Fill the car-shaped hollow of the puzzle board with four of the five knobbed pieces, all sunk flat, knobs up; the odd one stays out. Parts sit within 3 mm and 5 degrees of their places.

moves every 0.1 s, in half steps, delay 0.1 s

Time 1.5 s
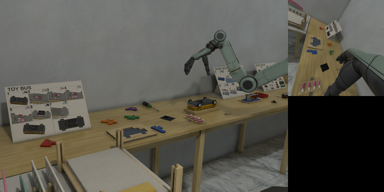C515 R590561647500600500400500505115t519487648i527625649m505626650r484626645e665573627

hold
B501500502
B505500508
B511500517
B517500525
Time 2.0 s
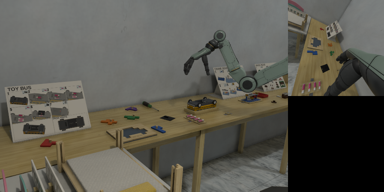C515 R588561645500600500400500503115t519487648i527625649m505626650r484626645e664573626

R494502496 B522501533
B526501540
B530501545
B534502551
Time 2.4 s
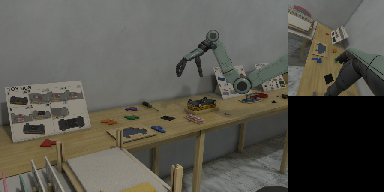C515 R572561626500600500400500492115t519487648i527625649m505626650r484626645e651573617

B537502558
R496502496 B539502560
B541502562
R502500498 B543503565
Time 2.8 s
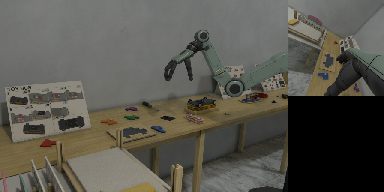C515 R551561591500600500403500475115t519487648i527625649m505626650r484626645e632573597

B544503566
B543503564
B542503562
R502498500 B540502561
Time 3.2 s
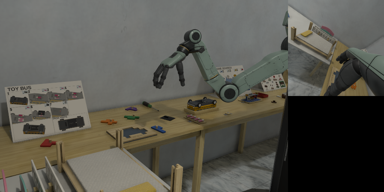C515 R536562548500600500410500456115t519487648i527625649m505626650r484626645e614573571

B538502557
B535502554
B532502548
B528501541
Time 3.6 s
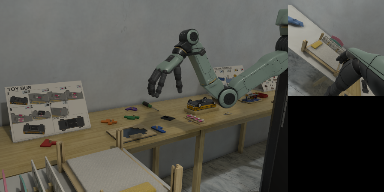C515 R530561510500600500419500441115t519487648i527625649m505626650r484626645e602573544

R502498502 B523501534
R502498504 B518501528
R502498504 B513501520
B508501511
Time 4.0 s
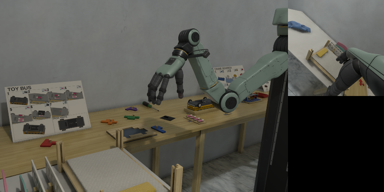C515 R529561487500600500426500433115t519487648i527625649m505626650r484626645e597573527

R500498504
B505501498
B513500492
B521500484
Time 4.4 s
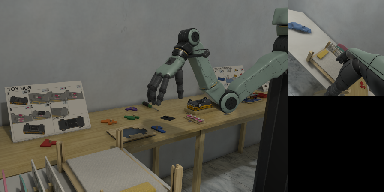C515 R528561485500600500426500433115t519487648i527625649m505626650r484626645e596573524

B529500478
R496504500 B536500472
B542499467
B548498462
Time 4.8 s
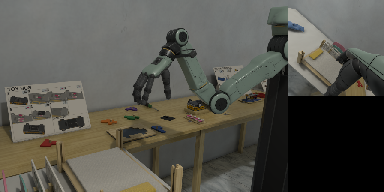C515 R512561486500600500422500437115t519487648i527625649m505626650r484626645e585573521

B553498460
R496502500 B557498459
B560498457
B562497455
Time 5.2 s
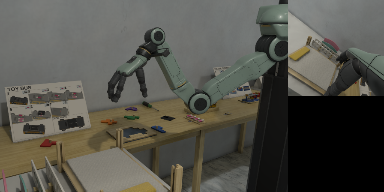C515 R486561492500600500415500447115t519487648i527625649m505626650r484626645e563573519

B562497455
B561497457
B559497459
B557497460
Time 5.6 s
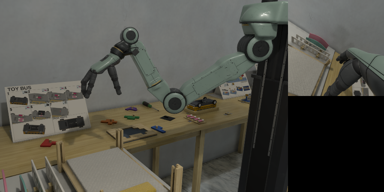C515 R457561503500600500409500459115t519487648i527625649m505626650r484626645e537573519

B553498464
B548498468
B542498471
R504498500 B536499476
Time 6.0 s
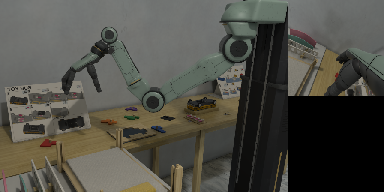C515 R435562515500600500405500469115t519487648i527625649m505626650r484626645e515573522

B529499482
R502498496 B522499486
B513499492
B505499498
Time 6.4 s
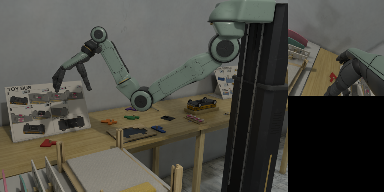C515 R424562521500600500403500475115t519487648i527625649m505626650r484626645e503573524

hold
hold
hold
hold
